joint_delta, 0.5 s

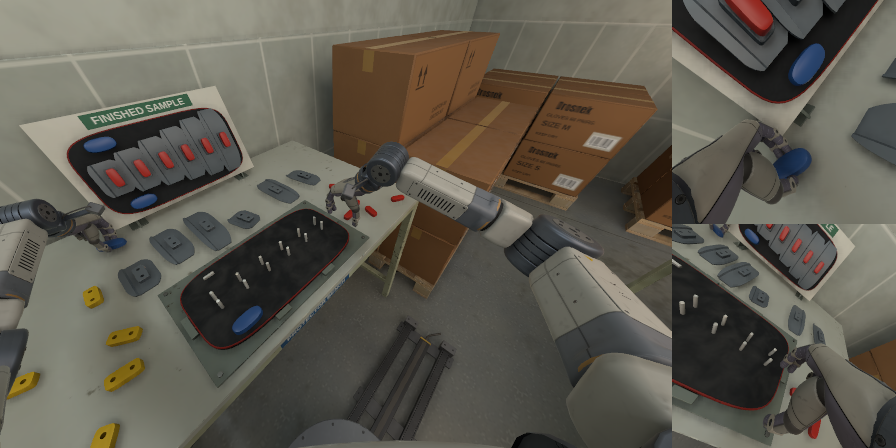R joints 71 32 -67 93 66 -67 14, 611 -59 109, 0 0 -100, 73 68 0, 72, tips 15 3 124, 24 90 125, 6 90 125, -10 40 66, -21 39 60. L joints 48 51 -16 47 46 -60 -1, 632 657 20, 0 0 -100, -92 -39 0, 31, tips 15 -23 124, 23 -69 125, 6 -70 125, -10 -40 61, -21 -39 55. Torso joints 623. Base. Head -4 44. Camera 132 -5 538, 72 -5 -69, -7 -100 0

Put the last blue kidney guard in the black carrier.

R500500500499500500499501t500500500i500501500m500500500r500500500l500499500 L402561526785459361734485t501489498i500505499m499504499r500499496l500499496 B500500500 E501500
